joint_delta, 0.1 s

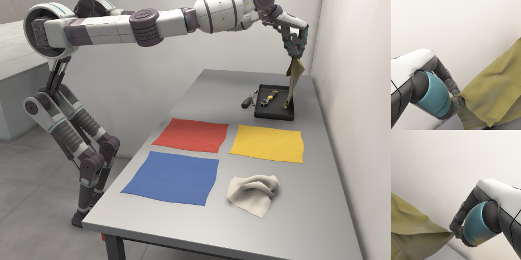R joints 124 10 -71 33 66 -56 13, 1118 -83 1149, 19 4 -98, 96 18 20, 0, tips 12 56 149, 26 61 153, 9 56 79. L joints 118 13 -66 29 66 -51 4, 1138 173 1069, 20 -4 -98, -96 17 -20, 0, tips 23 -49 152, 26 -68 153, 9 -56 78. Torso joints 403. Base. Camera 1040 -1446 1435, -22 87 -44, 97 24 0

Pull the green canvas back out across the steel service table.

R510503502508504477502500t512525489i504473485m500500500 L508509498520499475511500t501482493i502517493m500501500 B500500500
